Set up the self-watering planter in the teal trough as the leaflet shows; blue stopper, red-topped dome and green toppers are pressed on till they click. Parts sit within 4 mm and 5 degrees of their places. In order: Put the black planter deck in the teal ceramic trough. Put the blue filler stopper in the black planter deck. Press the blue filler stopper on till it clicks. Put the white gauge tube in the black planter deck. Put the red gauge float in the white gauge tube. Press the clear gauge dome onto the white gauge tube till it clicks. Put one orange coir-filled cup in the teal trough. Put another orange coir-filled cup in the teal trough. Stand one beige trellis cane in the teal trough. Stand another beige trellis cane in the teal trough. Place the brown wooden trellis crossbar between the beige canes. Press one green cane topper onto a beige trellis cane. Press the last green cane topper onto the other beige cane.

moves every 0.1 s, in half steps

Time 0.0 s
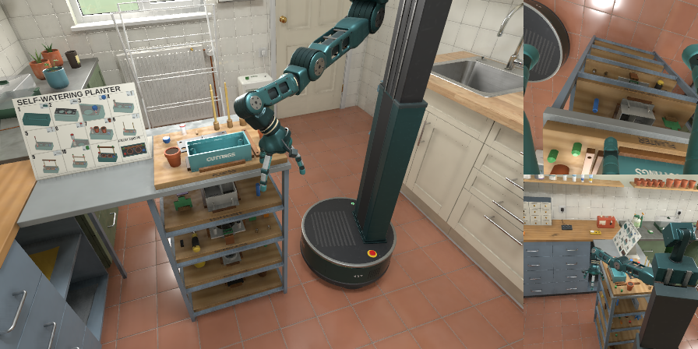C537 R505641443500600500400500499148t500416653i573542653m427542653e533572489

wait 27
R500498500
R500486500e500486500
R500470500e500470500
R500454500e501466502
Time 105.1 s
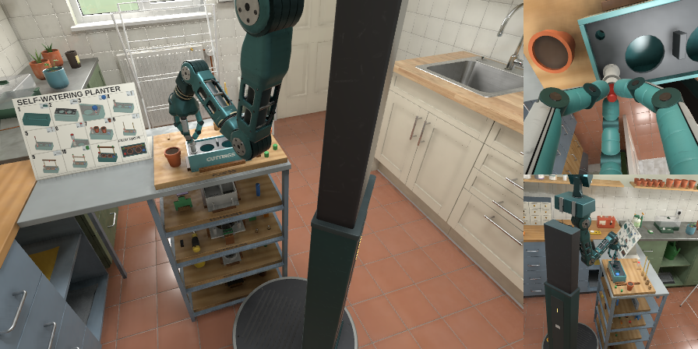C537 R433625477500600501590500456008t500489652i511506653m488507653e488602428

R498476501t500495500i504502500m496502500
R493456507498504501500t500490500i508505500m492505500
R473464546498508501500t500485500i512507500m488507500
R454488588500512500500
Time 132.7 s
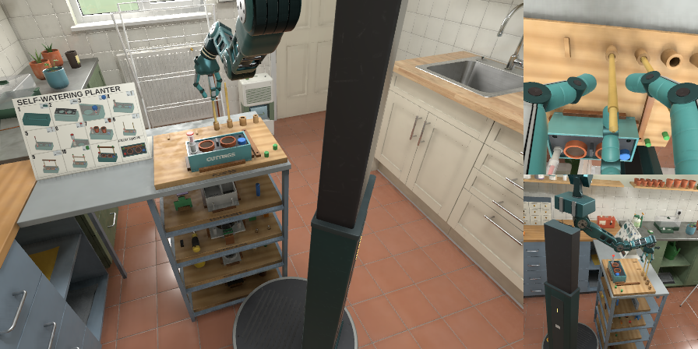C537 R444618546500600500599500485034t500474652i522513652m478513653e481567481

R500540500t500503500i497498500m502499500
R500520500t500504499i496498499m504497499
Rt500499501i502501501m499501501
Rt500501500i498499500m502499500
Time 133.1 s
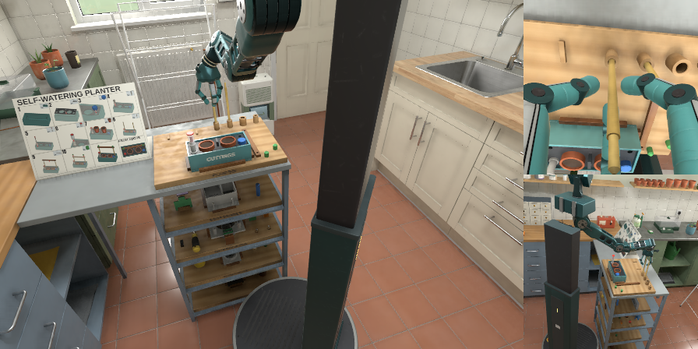C537 R444623546500600500599500485026t500478651i518511651m482510651e481567480

Rt500506498i493496497m508496497
Rt500501500i499500500m501499500
Rt500499501i503501501m497502501
hold
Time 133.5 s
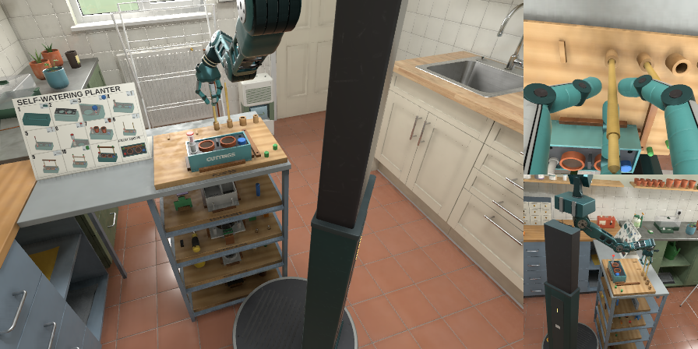C537 R444623546500600500599500485022t500479651i516510651m484509651e481568480

R500498500
hold
hold
hold
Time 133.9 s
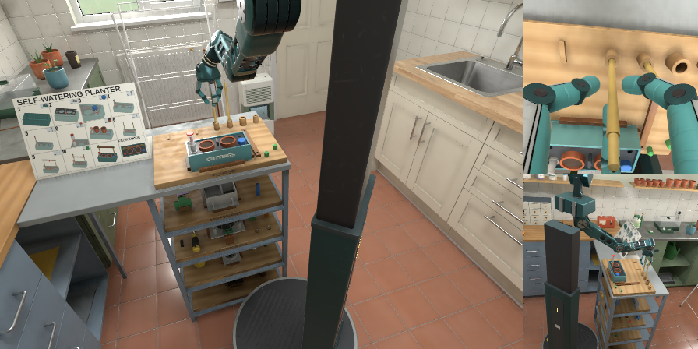C537 R444623546500600500599500485027t500478652i519511652m481511652e481568480

Rt500502500i499500500m501499500
Rt500505500i497498500m504498500
hold
Rt500505500i497498500m504498500
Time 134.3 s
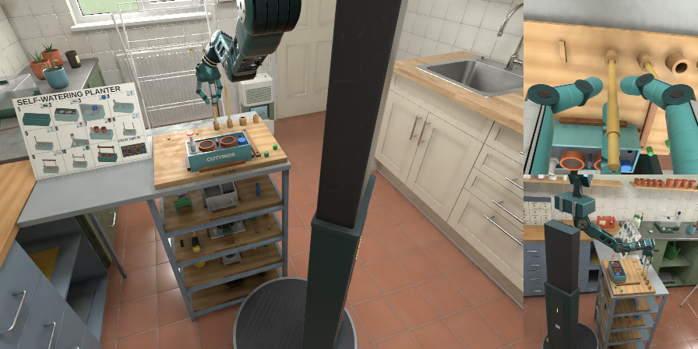C537 R444623546500600500599500485021t500482652i517510652m484510652e481568480

Rt500505500i497498500m504498500
Ri497498500m504498500
Rt500505500i497498500m504498500
Rt500505500i497498500m504498500
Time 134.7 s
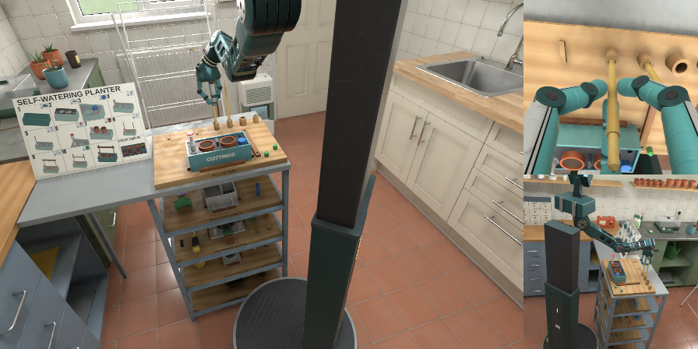C537 R444623546500600500599500485012t500487652i514508652m488507652e481568480

Rt500505500i497498500m504498500
Rt500505500i497498500m504498500
Rt500502499i498499499m503498499
Rt500506496i491495495m509495494
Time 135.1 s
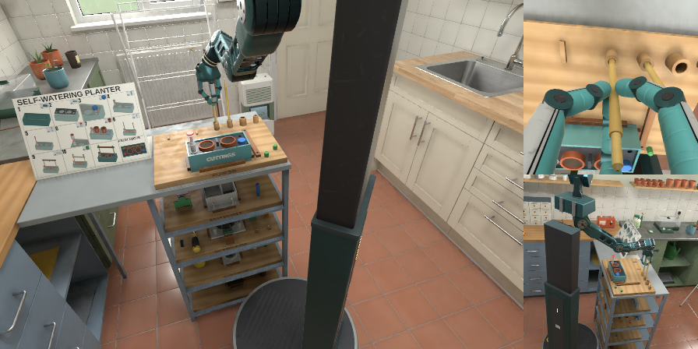C537 R444623546500600500599500485007t500491653i512507653m490506653e481567480

Rt500510493i485492491m515492490
Rt500512493i484491490m516491489
R499498498
R499480498m514492491
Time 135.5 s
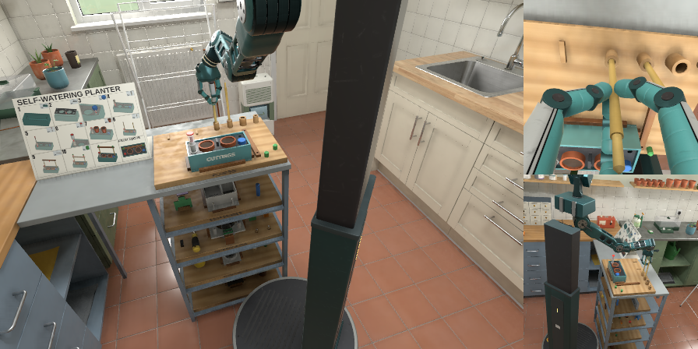C537 R444623546500600500599500485004t500492651i511507652m491505652e481568480

R499460498
R500446500
R500444497500502500500
R490452465500508500500
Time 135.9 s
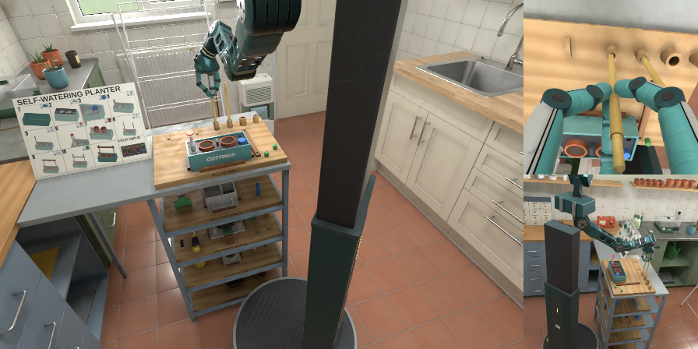C537 R444613546500600500599500484004t500492651i511507652m491505652e481567481

R479464424500514500500
R471474393500518500500
R464472369499522498500
R457470347497526500500
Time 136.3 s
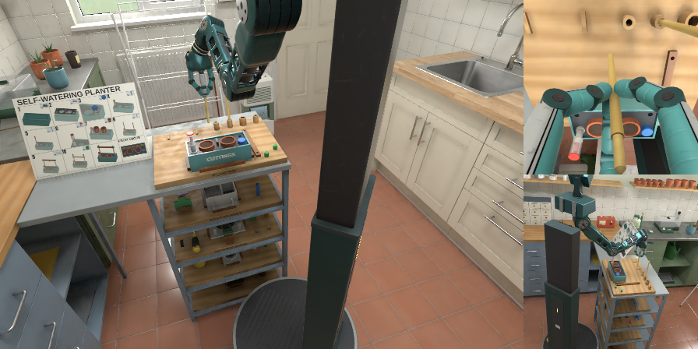C537 R439607527500600501596501473004t500493651i511507652m491505652e479580468

R453472335497528500500
R455478331497530500500
R462496358497524500500
R474516403497516500500
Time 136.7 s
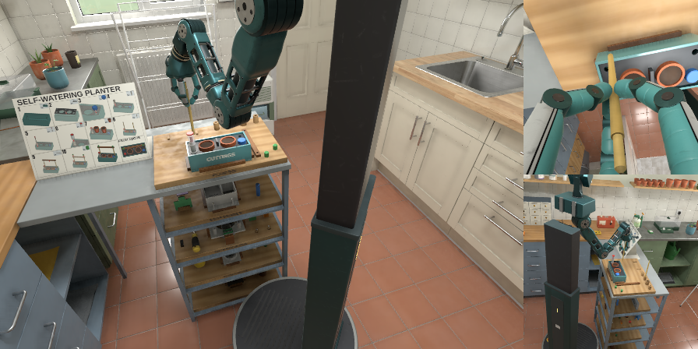C537 R430602495499600501589501455004t500493651i511507652m491505652e475591449

R486522449497510500500
R495514482
Rt500510495m515493491
hold
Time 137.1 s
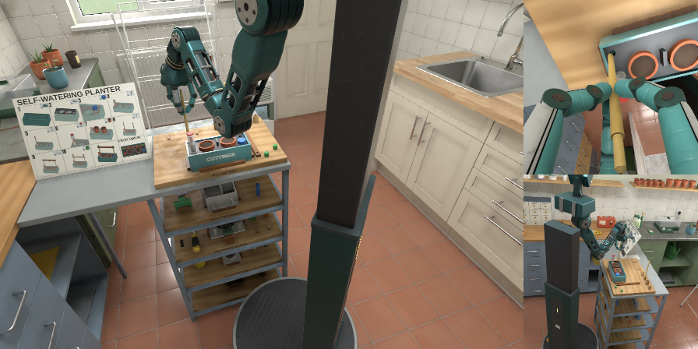C537 R428605488500600500587501451004t500493651i511507652m491505652e475594444

Rm515493491
Ri484491490m515493490
Rm515493490
Rm515493491
